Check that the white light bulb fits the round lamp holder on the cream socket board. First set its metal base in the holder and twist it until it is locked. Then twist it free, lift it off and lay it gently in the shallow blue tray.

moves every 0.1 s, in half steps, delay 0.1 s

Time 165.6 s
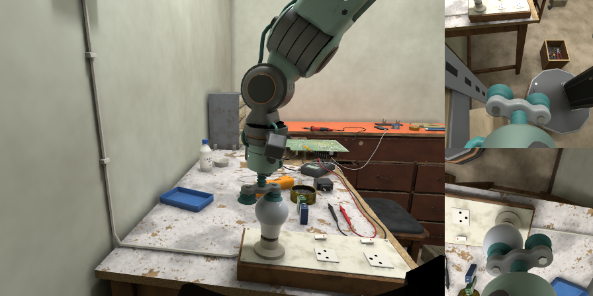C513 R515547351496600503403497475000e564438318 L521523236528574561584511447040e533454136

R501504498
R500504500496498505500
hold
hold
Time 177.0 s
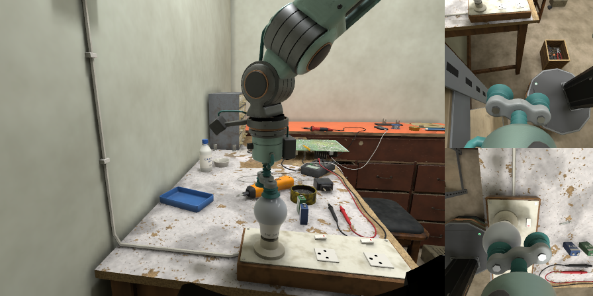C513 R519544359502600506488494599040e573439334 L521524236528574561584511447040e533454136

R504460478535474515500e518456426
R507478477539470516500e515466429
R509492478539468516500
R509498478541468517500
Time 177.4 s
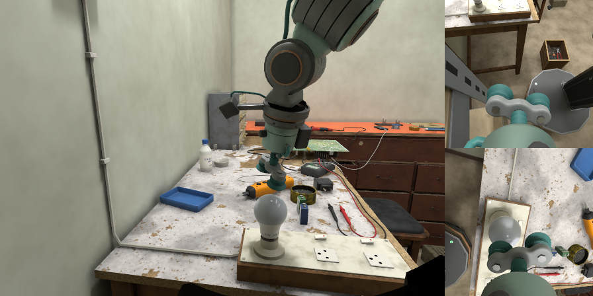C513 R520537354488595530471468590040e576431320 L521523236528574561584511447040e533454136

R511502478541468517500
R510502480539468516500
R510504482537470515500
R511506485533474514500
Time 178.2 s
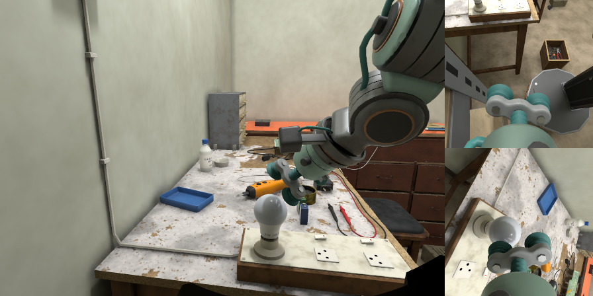C513 R524538348456569558455428552040e571430300 L521523236528574561584511447040e533454136

R500500500
hold
R500500500500500500460
R496508505
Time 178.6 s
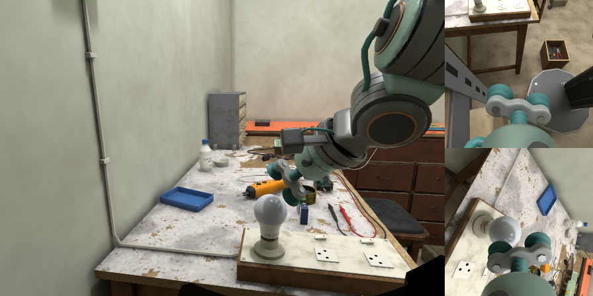C513 R524538348456569557455428552040e571430299 L521523236528574561584511447040e533454136

R493516510499500502500
R489522515498500501500
R488522519498500501500
R489518515498500501500
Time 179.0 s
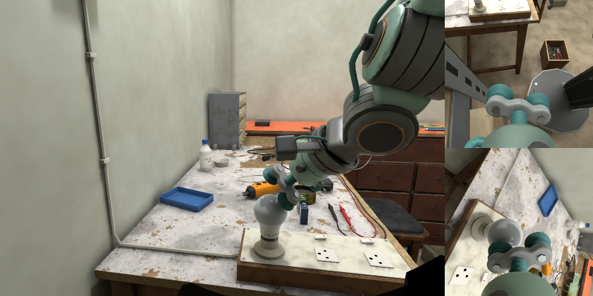C513 R522542350455569557455428553000e568432302 L521523236528574561584511448040e533454136

R493512510
R496506505
R498502501499500502500
hold
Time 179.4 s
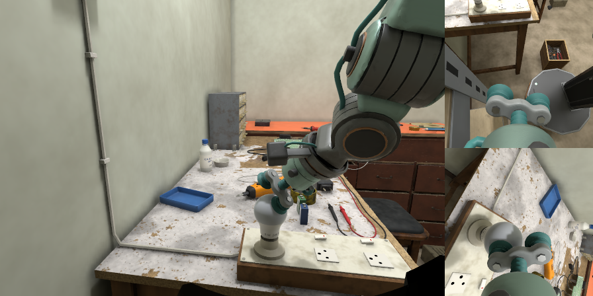C513 R521544353455570555455429554000e566434306 L521523236528574561584511448040e533454136

R500500500
hold
hold
R500500500503496503500
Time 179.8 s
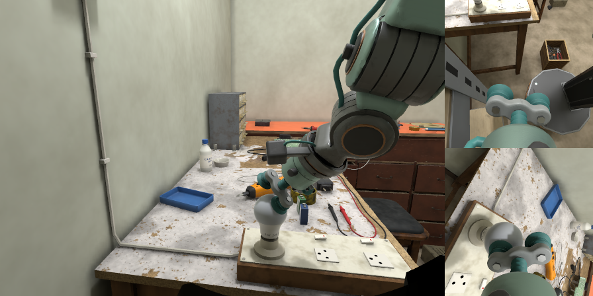C513 R521544353455571554455430555000e566434308 L521523236528574561584511447040e533454136

R500500500505488504500
R502498501505482504500
R502496501506480502500
R501494502504478501500
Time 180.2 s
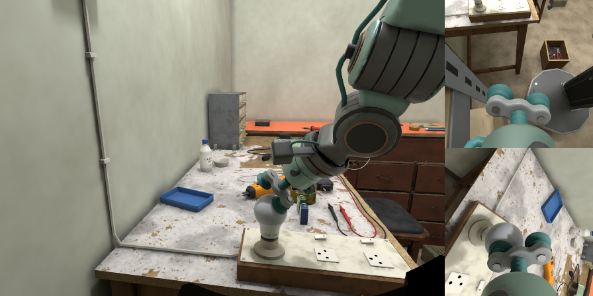C513 R521544352451571551451430551000e568433311 L521524236528574561584511448040e533454136

R501490502503476503500
R501486502503476505500
R501484502505478506500
R502480501505476506500
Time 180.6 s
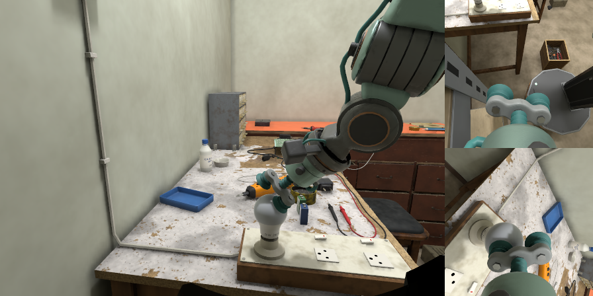C513 R521544352445571543444430544000e574432319 L521524236528574561584511447040e533454136

R502478501505474504500
R504480501503474503500
R501490502503474505500
R498492501503476505500
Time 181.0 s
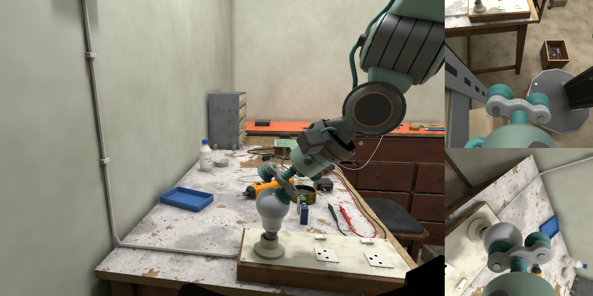C513 R521540353438571533437430533000e584431329 L521523236528574561584511447040e533454136

R499492502503480505500
R500494500503488505500
R500496500502496507500
hold
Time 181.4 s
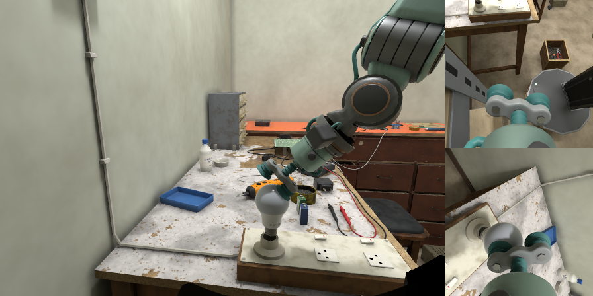C513 R521539353434571526434429525000e592432337 L521523236528574561584511448040e533454136

R498500499504500507500
hold
hold
R499492502505496506500
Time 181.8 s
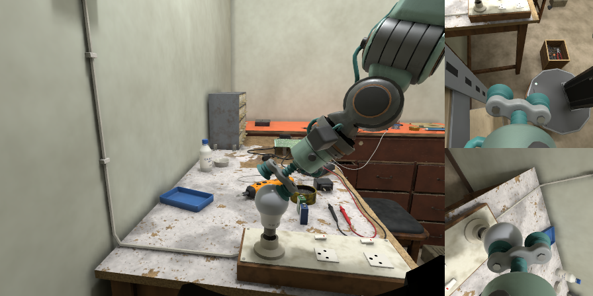C513 R521539353433570527434428524000e592432337 L521523236528574561584511448040e533454136

R494484507510490503500
R483480520517480499500
R473482534526472495500
R463488545533464493500
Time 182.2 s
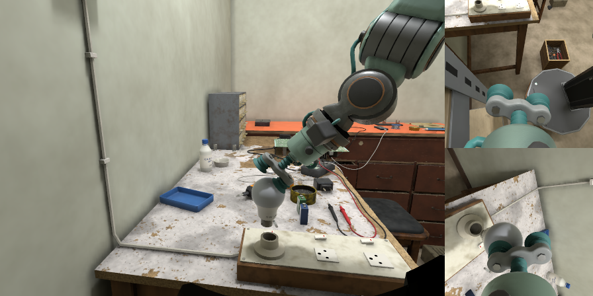C513 R519536355433570525431429512000e594431338 L521523236528574561584511447040e533454136

R459494552538460493500
R458500556538456493500
R458502556538456493500
R460506557538456493500
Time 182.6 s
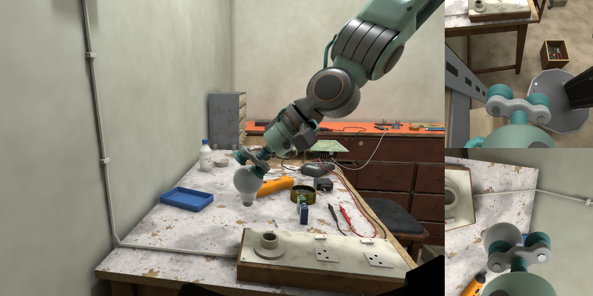C513 R510535366432570524427437474000e591434341 L521523236528574561584511448040e533454136

R462510557538456493500
R462512555538454493500
R462514555536454490500
R464518558536454490500
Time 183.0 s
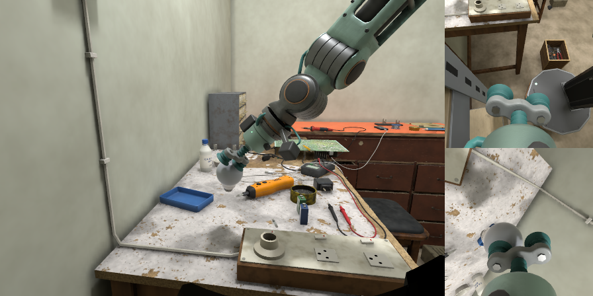C513 R502537378431569522436456437000e585439345 L521523236528574561584511448040e533454136

R464520558536454490500
R466522559536454490500
R468524559534454490500
R469528560534454490500
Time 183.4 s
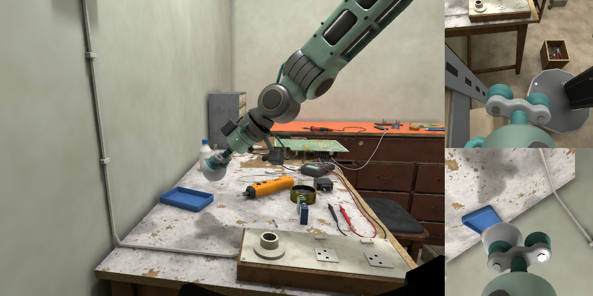C513 R495542390432571520456483412000e576447347 L521523236528574561584511448040e533454136

R469532560534454490500
R469538560534454490500
R470542558535454488500
R473548555535456488500
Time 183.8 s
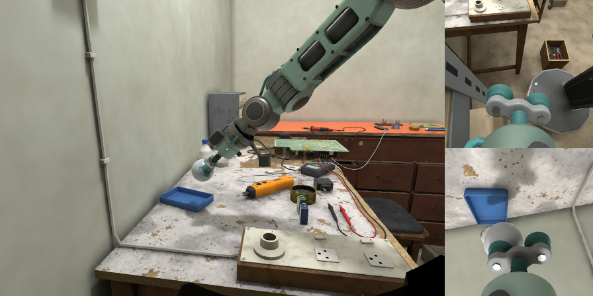C513 R488549403433572518485511402000e567459351 L521523236528574561584511448040e533454136

R476552551533456487500
R483556543531458486500
R490554533526464489500
R497546518517474493500
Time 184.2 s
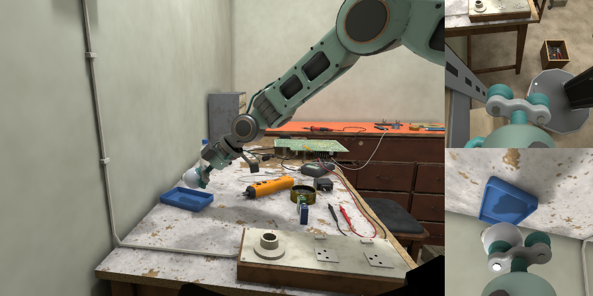C513 R484561414434573518518538409000e558478355 L521523236528574561584511448040e533454136

R498532508508484494500
R499516502
R501504498497496495500
R502500499493496494500
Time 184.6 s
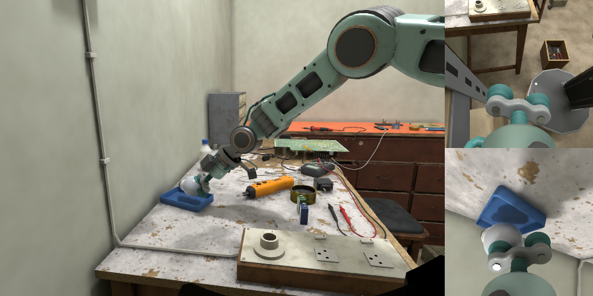C513 R483566415434573518524543413000e557483356 L521523236528574561584511448040e533454136

R501500498
R501500498493496496500
R501500498
R500500500495498496500
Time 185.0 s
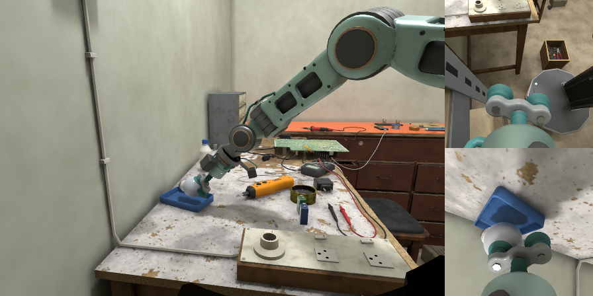C513 R483566415436575516526541412000e557483356 L521523236528574561584511447040e533454136

hold
hold
R502500499495496496500
R502504499
R504508499
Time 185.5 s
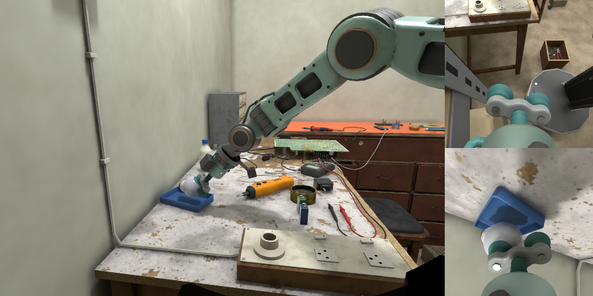C513 R483566415436575516526540412000e557483357 L521523236528574561584511447040e533454136

R502510499
R502512499
R501512498
R501512498
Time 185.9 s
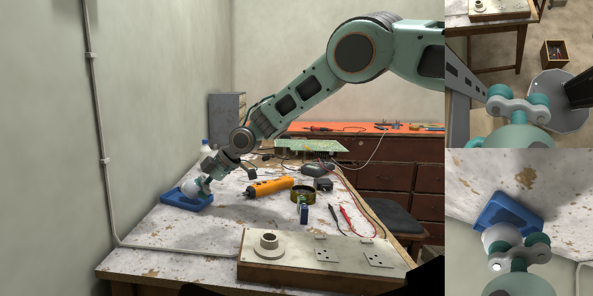C513 R484568415437576516526540412000e557485357 L521523236528574561584511447040e533454136

R501510498
R501510498
R501510498
R501512498
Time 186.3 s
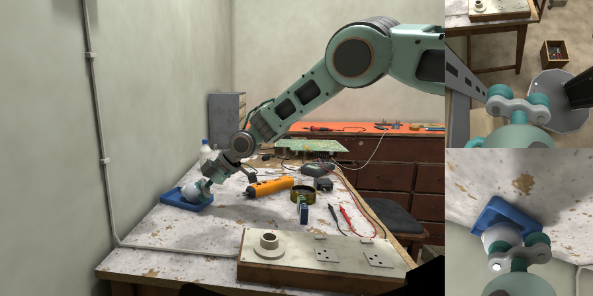C513 R484570415437576516526540412000e556486357 L521523236528574561584511447040e533454136

R500512500
R500512500
R500500500
hold
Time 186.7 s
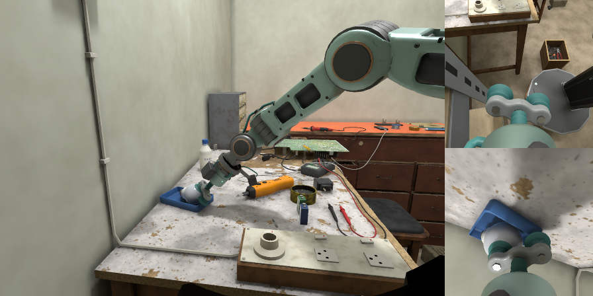C513 R484572415436575516526541412000e556488357 L521523236528574561584511448040e533454136

hold
hold
hold
hold
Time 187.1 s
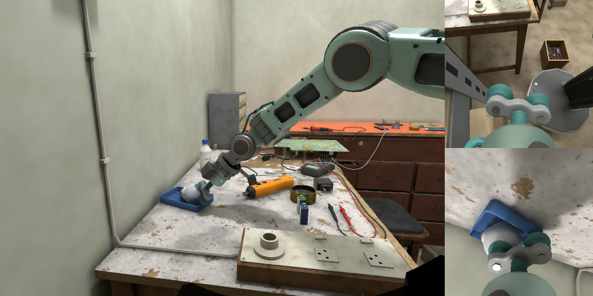C513 R484572415437576516526540412000e556488357 L521523236528574561584511447040e533454136

R501500498500500500530
hold
hold
hold
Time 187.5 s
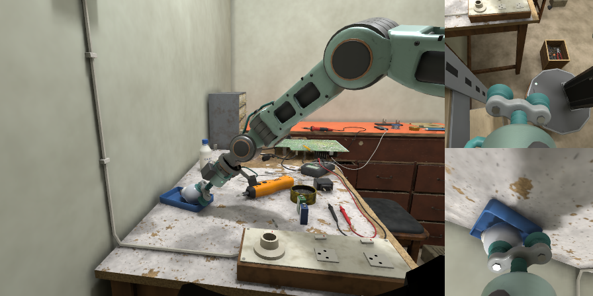C513 R484572414436575517525541412040e556487357 L521523236528574561584511448040e533454136

hold
hold
hold
hold
R502496499
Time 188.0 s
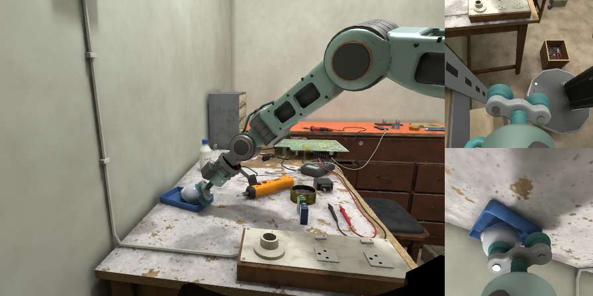C513 R484572415437576516526540412040e556487357 L521523236528574561584511447040e533454136

R509488498
R516474496
R523454494
R525436493
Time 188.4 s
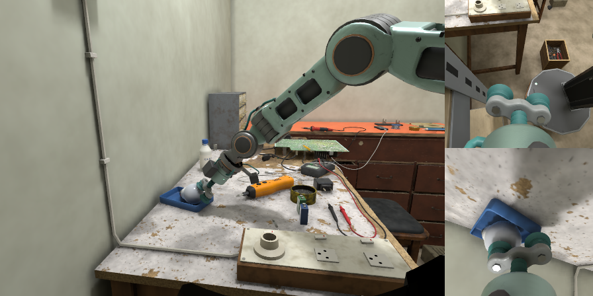C513 R485569414436576516526540412040e557484357 L521524236528574561584511447040e533454136

R527418494
R525412493
R518418495
R512436495
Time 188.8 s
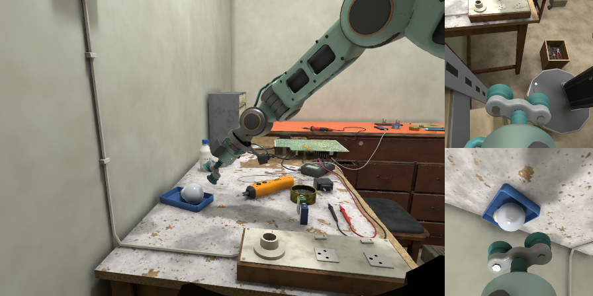C513 R491554413436575516526540412040e561470354 L521523236528574561584511447040e533454136

R507456498
R504474499
hold
hold
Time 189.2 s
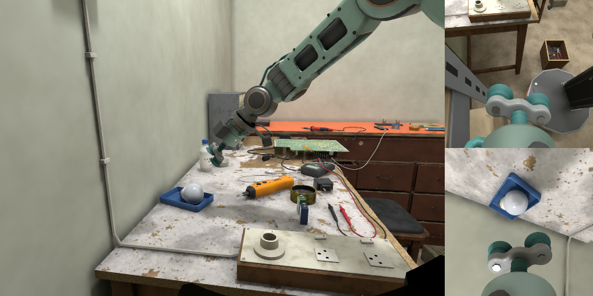C513 R493544412437576516526540412040e564462351 L521523236528574561584511447040e533454136

hold
hold
hold
hold
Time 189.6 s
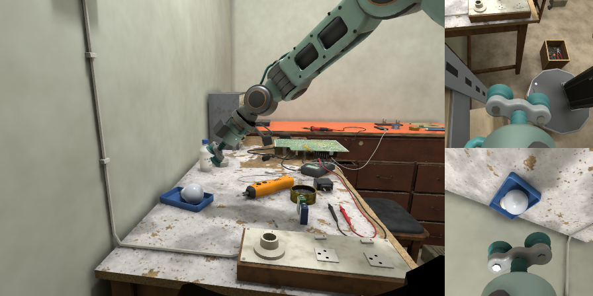C513 R493543412437576516526540412040e564462351 L521523236528574561584511447040e533454136

hold
hold
hold
hold
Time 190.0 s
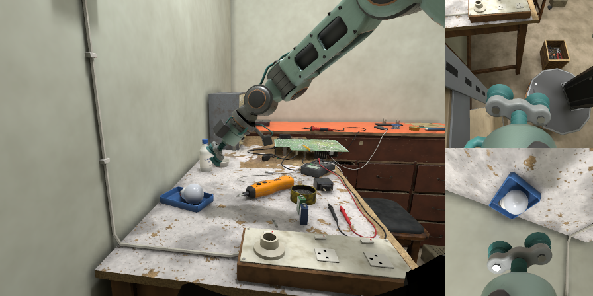C513 R493543412437576516526540412040e564462351 L521523236528574561584511447040e533454136

done
